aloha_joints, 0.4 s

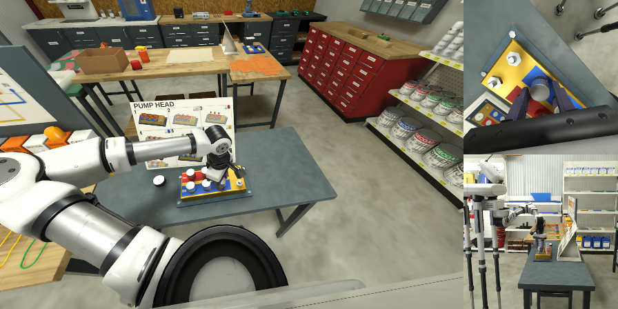R joints -68 105 94 139 83 76 -129, 557 -8 83, 0 0 -100, -85 52 -1, 44. Torso joints 668. Base. Head -7 50. Camera 247 -9 605, 64 -8 -76, -12 -99 0
[-1.186, 1.831, 1.641, 2.431, 1.454, 1.323, -2.247, 0.40, 0.668, 0.000, 0.000, 0.000, -0.123, 0.866]

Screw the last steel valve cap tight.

[-1.181, 1.851, 1.648, 2.433, 1.448, 1.306, -2.689, 0.20, 0.667, 0.000, 0.000, 0.000, -0.123, 0.866]
